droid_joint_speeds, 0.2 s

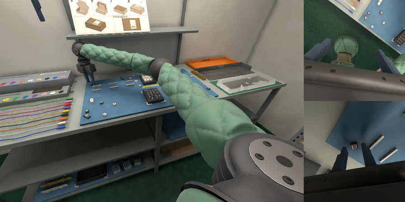R joints 85 30 -78 65 82 -97 94, 997 -230 43, 0 0 -100, -86 -50 0, 34. L joints 125 25 -88 98 -56 101 -103, 640 -27 436, 0 0 -100, 0 -100 0, 110. Torso joints 488. Base. Camera 131 -57 461, 61 -51 -60, -64 -77 1

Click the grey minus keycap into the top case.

[-0.06, -0.01, 0.00, -0.02, -0.03, 0.05, -0.13, 0.69, 0.00, 0.00, 0.00, 0.00, 0.00, 0.00, 0.00, 0.00, 0.000, 0.000, 0.000, 0.00]
